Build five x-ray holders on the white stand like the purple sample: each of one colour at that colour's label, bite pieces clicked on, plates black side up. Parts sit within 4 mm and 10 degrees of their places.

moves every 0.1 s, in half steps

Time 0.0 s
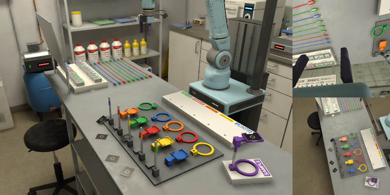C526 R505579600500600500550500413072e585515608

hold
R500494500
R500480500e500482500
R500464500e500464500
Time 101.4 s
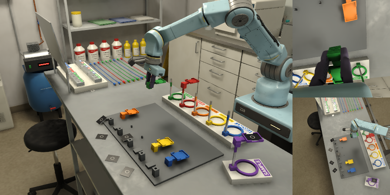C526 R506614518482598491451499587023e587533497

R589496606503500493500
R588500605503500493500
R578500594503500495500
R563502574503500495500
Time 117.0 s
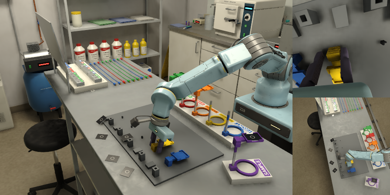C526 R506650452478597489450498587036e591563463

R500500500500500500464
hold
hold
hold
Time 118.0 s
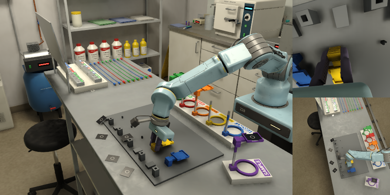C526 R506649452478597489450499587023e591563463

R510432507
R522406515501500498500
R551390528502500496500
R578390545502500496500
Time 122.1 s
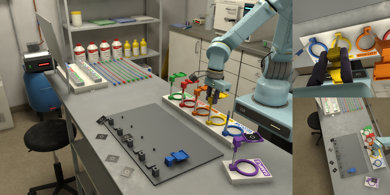C526 R565620487488599493450500587027e631515486

hold
hold
hold
hold
R497482501
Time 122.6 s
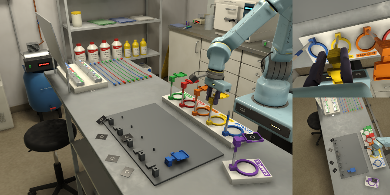C526 R565620487488599494450499587031e631515486

R496466503500500500505
R496464498
R488470488
R470482466499500502500
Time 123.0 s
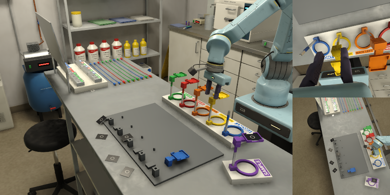C526 R563613486487599493450499587036e635513488

R452498442498500504500
R431518417498500504500
R418534402497500505500
R411554394497500505500
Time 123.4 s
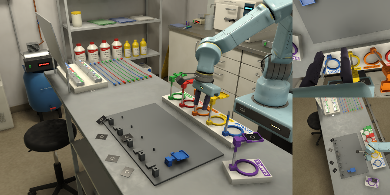C526 R547617467484598492450499587036e627523475

R412566395496498505500
R411574394496498505500
R410574396497500507500
R418572402497500507500
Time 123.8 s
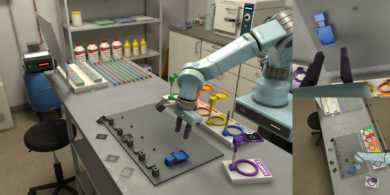C526 R527633444481598491450498587036e612545460

R430566414
R448552440496498503500
R470534466
R487512485498500504500
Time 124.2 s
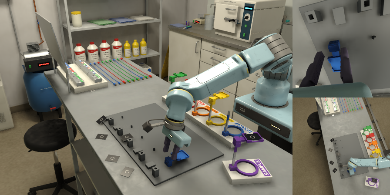C526 R517642433479597489449499586036e603561455

hold
R501500498
hold
R500502500
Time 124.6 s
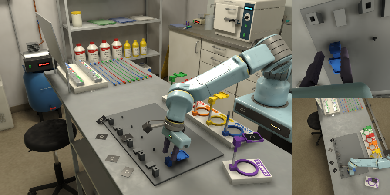C526 R517643433478597489450498586036e603562455

R500512500
R501522498
R501526498497502501500
R503524499
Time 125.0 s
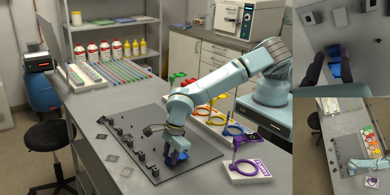C526 R517647433478597488450499587036e602564454

R503520499
R502516496
R501510498
hold
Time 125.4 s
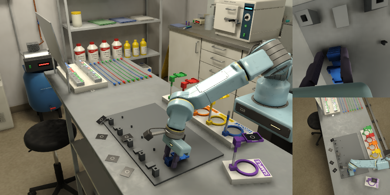C526 R518650432478597488450499587036e602566453

hold
R500500500500500500464
hold
hold
hold
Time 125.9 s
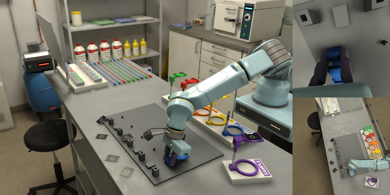C526 R518650432478597488450499587024e602566453

hold
hold
hold
hold
R500484500
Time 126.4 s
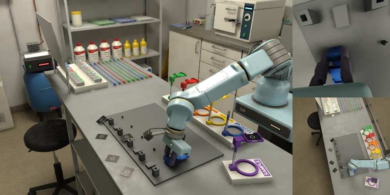C526 R518650432478597488450499587023e602566453

R502462501
R508432506
R521408512
R548392529502500496500
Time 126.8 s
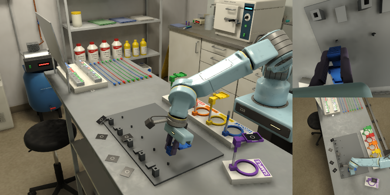C526 R519639433478597488450499587023e606556456

R577390547504500495500
R602404561504500495500
R614426567503500493500
R619456571504500491500
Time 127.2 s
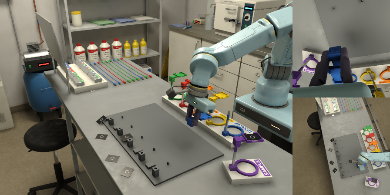C526 R540616446481598489450500587023e624534464

R620482574506500492500
R619496571505500494500
R612500568505502494500
R595502558503502493500
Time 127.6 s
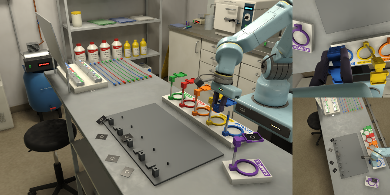C526 R566613461486599492450499587023e642519475

R569502541503500495500
R539502525
R517500510
hold
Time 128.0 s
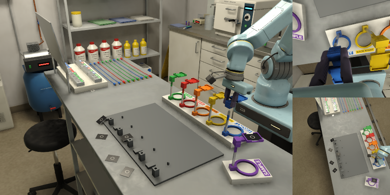C526 R576614467488599493450500587023e648515481

R502500501
hold
hold
hold
R502504496
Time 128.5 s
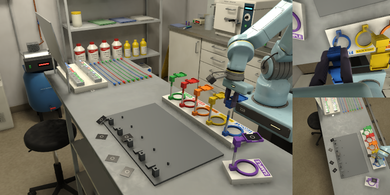C526 R576614467488599493450500587023e648515481

R503508495
R503510495
R501512498
R498512499
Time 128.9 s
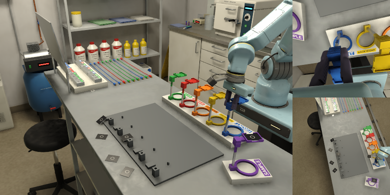C526 R577616466488599493450500587023e648516480

R498512499
R500510500
R501510503
R497510505
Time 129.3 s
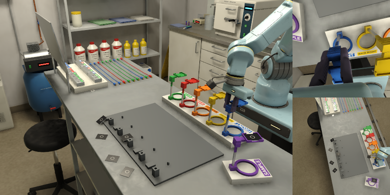C526 R577618466488599493450500587023e646517479

R497510505
R497510505
R498510504
R499510502
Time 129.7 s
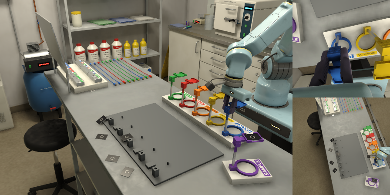C526 R576620467488599493450500587023e645517478

R500514500
R500518500
R500518500
R498500499502500501500
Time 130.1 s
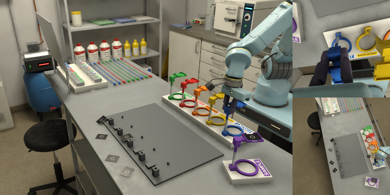C526 R576620467488599492450501587023e644517478

hold
hold
hold
hold
hold
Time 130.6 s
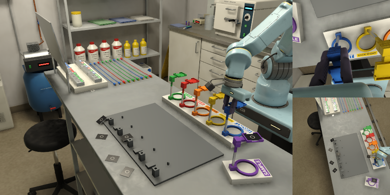C526 R576620467488599493450501587023e644517478

R500500500502500501510
R500500500502500501508
hold
hold
hold
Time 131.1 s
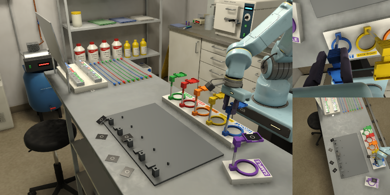C526 R576620467488599493450500587031e645517478

hold
R499486502
R498468504500500500510
R493462501499498502500
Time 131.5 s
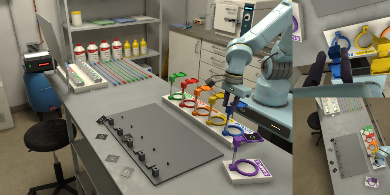C526 R576616468488599493450500587036e646516480

R483466494
R457482482497494505500
R429494469493488510500
R400500455490482513500
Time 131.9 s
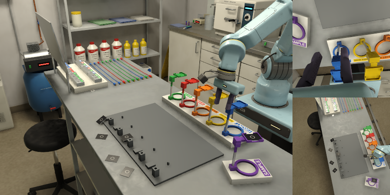C526 R567612464484598490446500584041e642517479

R381500447488478516500
R372502442487476518500
R373504441486476516500
R371520440484476515500
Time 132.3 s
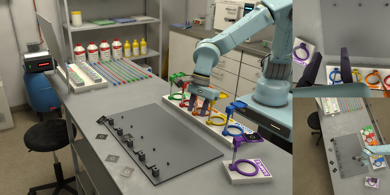C526 R537613450475594477431499572041e623525474

R371542440483476517500
R371564440482476516500
R373578441482476516500
R378582445482476514500
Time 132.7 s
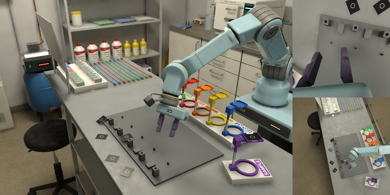C526 R512625439471588463420499560041e598542472

R388576447481478511500
R404566455482482509500
R421554465488486507500
R435546469488486507500
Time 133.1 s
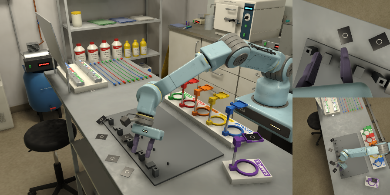C526 R489641429472581449412499548041e578565475

R439544469489488506500
R446538475491490505500
R463526480494492504500
R482512492
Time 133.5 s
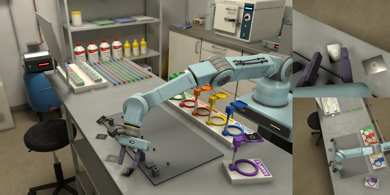C526 R479648424473578443409499542041e567586480

hold
hold
hold
R501510498
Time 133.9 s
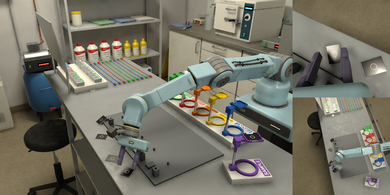C526 R479648424473577442409499542041e567588480

R501518498
R501522498
R503518499
R503516499
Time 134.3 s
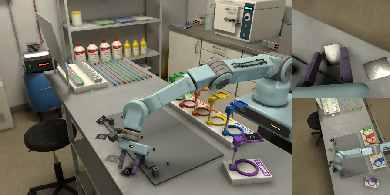C526 R479652424473577442409499542041e567590480

R501512498
R500508500
hold
hold
R500502500500500500490
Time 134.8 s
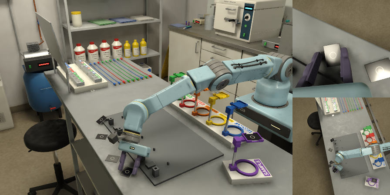C526 R479653424473577442409499542041e567591480

R500502500500500500490
R500502500500500500490
R500502500500500500466
hold
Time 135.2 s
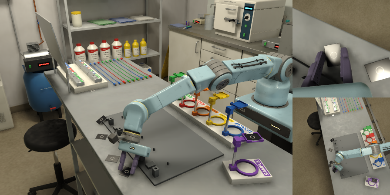C526 R479653424473577442409500542033e567590480

hold
hold
hold
R500490500
R502474501500498500500
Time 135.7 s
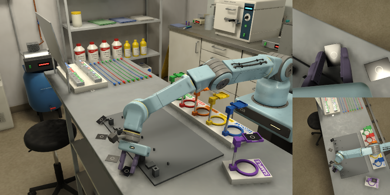C526 R479653424473577442409500542033e567590480

R510446502500492500500
R525428507502484501500
R558414518502466501500
R590412529504444502500
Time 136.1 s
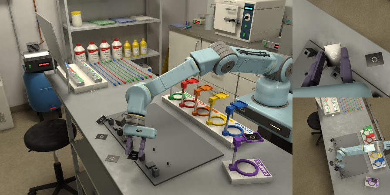C526 R489636426484577439403498523033e570574481

R616410541504428502500
R633412547504418500500
R640412550504412500500
R639418552505410503500
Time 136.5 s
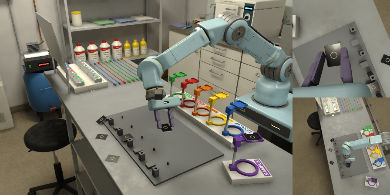C526 R517617436520579442407496463033e578549489

R638438554503410504500
R637458556503412504500
R636480555503412504500
R636494555501410503500e545450512
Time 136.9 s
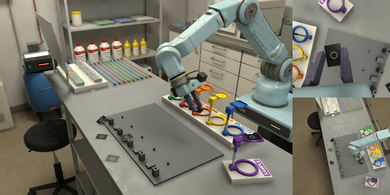C526 R547609448548581466450494414033e587533496

R635500557501410503500
R634500558500410504500
R629500558498412504500
R626500557499414502500
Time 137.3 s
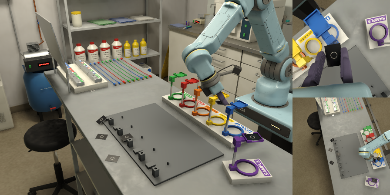C526 R576609460557582501514491401033e599522499

R608500548499426502500
R584502537497440501500
R551510524497460501500
R525516512500480500500
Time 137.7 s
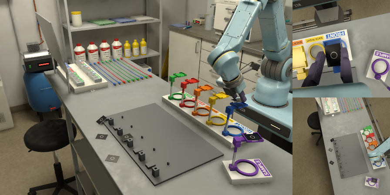C526 R591610467552583520548490413033e609516501

R509512504
hold
hold
hold
R500506500
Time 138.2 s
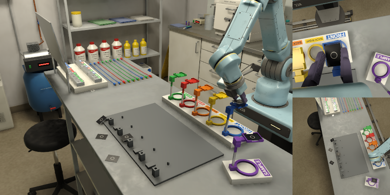C526 R592612468552583521551490414033e609516500

R501510503
R502510505
R502508505
R501506503
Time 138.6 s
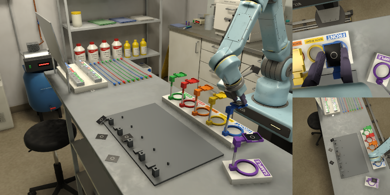C526 R593613468552583521551490414033e608516500

R500506500500500500510
R500504500500500500508
hold
hold
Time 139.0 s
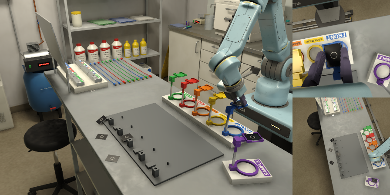C526 R593614468552583521551490414033e608516500

hold
hold
hold
R501498498
R502498496
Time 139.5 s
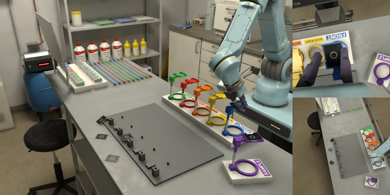C526 R593614468552583521551490414041e608516500

hold
hold
hold
R500486500
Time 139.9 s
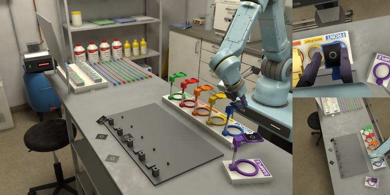C526 R593614468552583521551490414041e608516500

R498474499500498500500
R483476499500490500500
R462486496502478501500
R429494491503460499500
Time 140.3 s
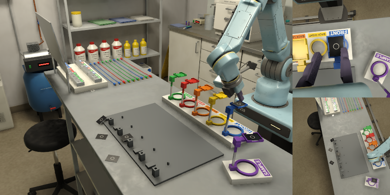C526 R589609468550583526557491419041e608516500

R399500486505442498500
R373504483507430499500
R362510479507422499500
R360522479506422501500
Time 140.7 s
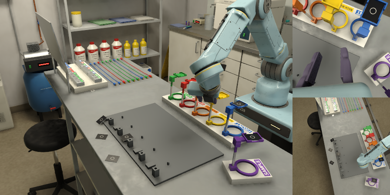C526 R559610463528580553592493463041e596529490

R358538478508422502500
R354550478507418503500
R354556476506420505500
R355558474506420507500
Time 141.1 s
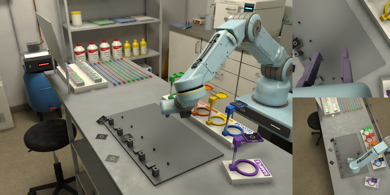C526 R528621459491577563598495520041e586546480

R354560471506418507500
R353560471504418506500
R353560469501420507500
R354560467500420509500
